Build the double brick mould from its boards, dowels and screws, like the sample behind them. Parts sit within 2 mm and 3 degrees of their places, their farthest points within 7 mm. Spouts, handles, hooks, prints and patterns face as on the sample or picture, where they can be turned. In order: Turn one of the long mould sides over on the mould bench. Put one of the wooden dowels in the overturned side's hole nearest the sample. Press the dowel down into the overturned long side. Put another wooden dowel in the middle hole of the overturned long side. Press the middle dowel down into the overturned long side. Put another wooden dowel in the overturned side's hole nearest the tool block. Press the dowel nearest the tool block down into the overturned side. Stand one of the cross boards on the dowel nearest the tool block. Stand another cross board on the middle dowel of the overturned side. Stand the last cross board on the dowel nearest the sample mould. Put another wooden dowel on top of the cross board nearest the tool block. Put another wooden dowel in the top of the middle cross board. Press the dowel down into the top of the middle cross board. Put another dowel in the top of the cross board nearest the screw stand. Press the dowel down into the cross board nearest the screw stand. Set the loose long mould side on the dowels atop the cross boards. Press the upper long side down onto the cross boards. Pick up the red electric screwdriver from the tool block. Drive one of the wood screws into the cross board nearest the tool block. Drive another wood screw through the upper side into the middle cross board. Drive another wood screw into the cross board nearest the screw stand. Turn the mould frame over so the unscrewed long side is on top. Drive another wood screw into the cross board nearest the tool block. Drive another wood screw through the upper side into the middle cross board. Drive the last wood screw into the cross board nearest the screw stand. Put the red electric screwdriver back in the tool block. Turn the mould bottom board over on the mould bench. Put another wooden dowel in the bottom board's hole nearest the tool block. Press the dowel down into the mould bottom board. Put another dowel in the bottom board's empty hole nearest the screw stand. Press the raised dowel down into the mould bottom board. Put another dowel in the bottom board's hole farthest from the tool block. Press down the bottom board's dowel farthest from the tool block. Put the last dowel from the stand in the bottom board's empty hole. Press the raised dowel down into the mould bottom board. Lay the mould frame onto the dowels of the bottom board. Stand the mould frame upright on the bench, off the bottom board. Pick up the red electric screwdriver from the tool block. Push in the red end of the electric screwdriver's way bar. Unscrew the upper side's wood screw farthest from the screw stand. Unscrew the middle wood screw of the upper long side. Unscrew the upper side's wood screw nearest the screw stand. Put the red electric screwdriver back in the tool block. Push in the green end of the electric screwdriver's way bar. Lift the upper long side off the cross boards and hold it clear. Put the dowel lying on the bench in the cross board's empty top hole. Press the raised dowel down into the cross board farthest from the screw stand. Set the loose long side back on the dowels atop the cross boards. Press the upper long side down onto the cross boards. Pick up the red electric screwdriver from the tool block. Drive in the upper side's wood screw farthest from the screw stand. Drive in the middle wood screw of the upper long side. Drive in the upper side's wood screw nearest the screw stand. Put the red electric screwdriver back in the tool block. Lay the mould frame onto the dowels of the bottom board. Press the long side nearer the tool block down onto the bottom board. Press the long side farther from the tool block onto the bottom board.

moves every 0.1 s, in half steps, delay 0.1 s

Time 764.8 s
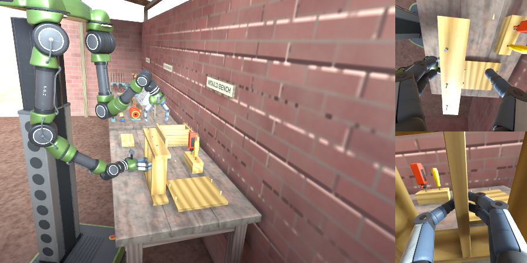C519 R450655560596499528528500404011t500486644i512515646m488515646e343598498 L447602590501600499595500532092t500555645i512446647m488446647e372599612

L446546563
L463550544
L479538521
L490520509
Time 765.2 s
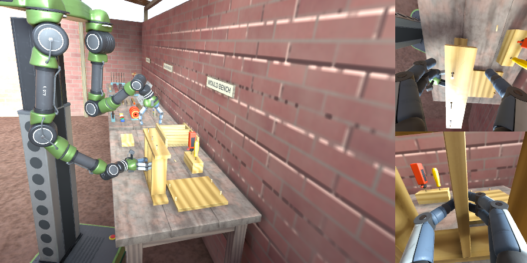C519 R450655560596499528528500404011t500486644i512515646m488515646e344598498 L438610601500600499595500532092t500555645i512446647m488446647e354599620

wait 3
Rt500528485m500474486
hold
L500500498
hold
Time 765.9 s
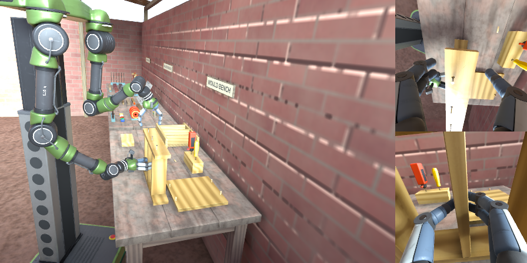C519 R450655560596499528528500404011t500486644i512515646m488515646e343598498 L438611601500600500595500532092t500555645i512446647m488446647e350598621

hold
hold
L498524502
L496548504
L496560504
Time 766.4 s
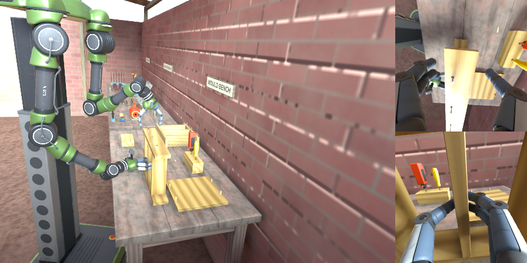C519 R450655560596499528528500404011t500486644i512515646m488515646e343598498 L438612601500600500595500532092t500555645i512446647m488446647e350598621

L496558502
L498546500
L498536500
L498522500
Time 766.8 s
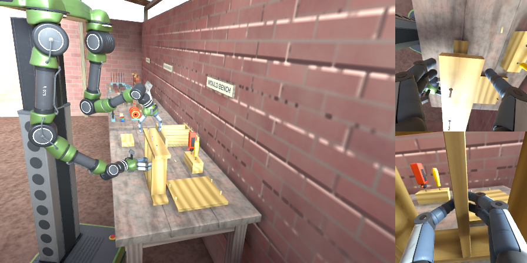C519 R450655560596499528528500404011t500486644i512515646m488515646e343598498 L438623601500600500595500532092t500555645i512446647m488446647e344597623

hold
hold
hold
hold
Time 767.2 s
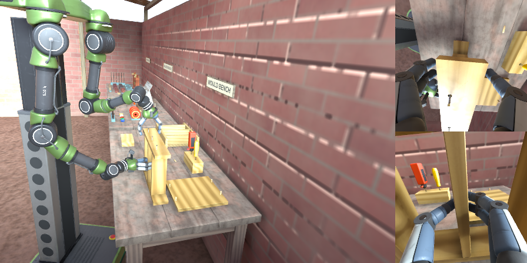C519 R450655560596499528528500404011t500486644i512515646m488515646e343598498 L438625601500600500595500532092t500555645i512446647m488446647e344597623

Lt500494501i500504500m500505500
hold
Lt500494500i500504500m500505500
Lt500496500i500505500m500505500
Lt500496500i500505500m500505500
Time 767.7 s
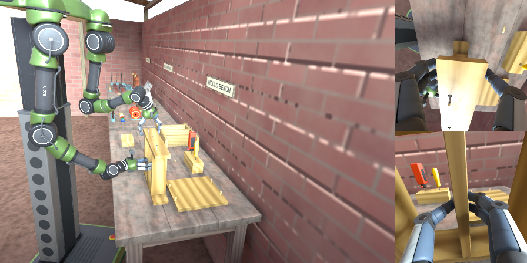C519 R450655560596499528528500404011t500486644i512515646m488515646e343598498 L438625602500600500595500532082t500549646i512450647m488451647e344597623

Lt500495500i500505500m500505500
Lt500495500i500505500m500505500
Lt500495500i500505500m500505500
Lt500501500i500505500m500505500
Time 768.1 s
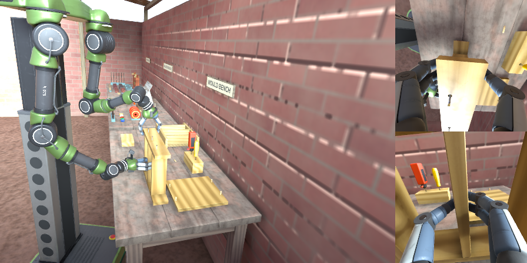C519 R450655560596499528528500404011t500486644i512515646m488515646e343598498 L438625602500600500595500532072t500545646i512455647m488456647e344597623

Lt500501500i500505500m500501500
Lt500493500m500505500
Lt500477496i500514498m500515498
Lt500464491i500524496m500526496
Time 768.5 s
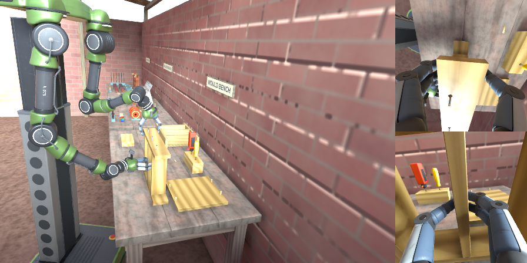C519 R450655560596499528528500404011t500486644i512515646m488515646e343598498 L438625601500600500595500532069t500544646i512458647m488458647e343597623

Lt500463488i500528494m500528494
Lt500463488i500530493m500531493
Rt500527486i500472485m500473485 L498494498t500464489
hold
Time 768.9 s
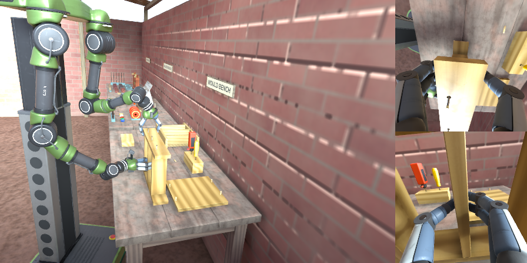C519 R450655560596499528528500404011t500486644i512515646m488515646e343598498 L438626602500600500595500532062t500539644i512460646m488460646e343597623

hold
R500502500 L498490498
R500506500 L498488498
R500508500 L498488500
R500510500 L498486500
R500512500 L498484500
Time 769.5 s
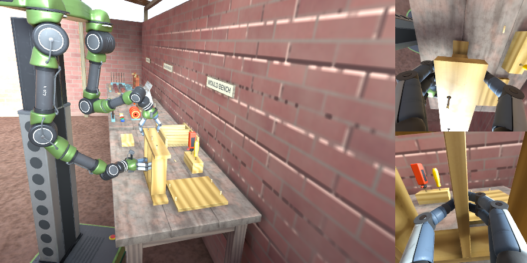C519 R450655560596498528528500404011t500486644i512515646m488515646e344598498 L438626601501600500595500532062t500539644i512460646m488460646e343597623

R500514500
R500518500t500531481i500474487m500476489 L500482500
R500520500 L500480500
hold
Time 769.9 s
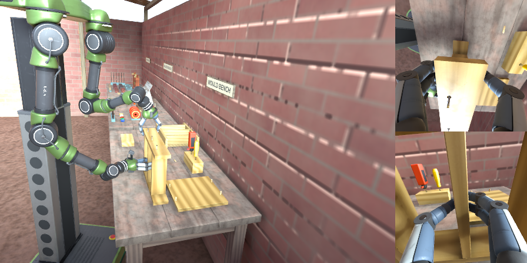C519 R450655560596497528528500404011t500487644i512515646m488515646e344598499 L438626601501600500595499532062t500540644i512460646m488460646e343597623

hold
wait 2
R498520498 L500480500
L500478500
L500476500
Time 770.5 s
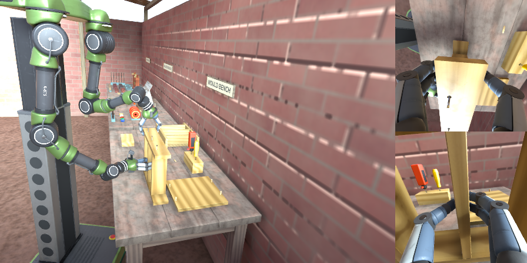C519 R450655561596497528528500404011t500487644i512516646m488515646e345598499 L438625601501600500595499532063t500540645i512460646m488460646e344597623

R496522498 L500474500
L500474500
R494524496 L500474500
hold
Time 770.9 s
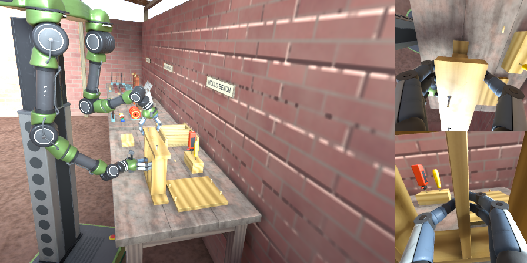C519 R450655561596497528528500404011t500487644i512516646m488515646e345598499 L438625601501600500595499532063t500540645i512460646m488460646e344597623

hold
hold
L500476502
L500474502
R494526496 L500472500
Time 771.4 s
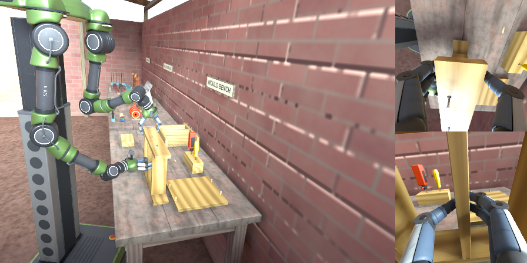C519 R450655561596497528528500404011t500487644i512516646m488515646e345598499 L438624601501600500595499532063t500540645i512460646m488460646e344597623

L500472500
L500472500
L502472502
hold
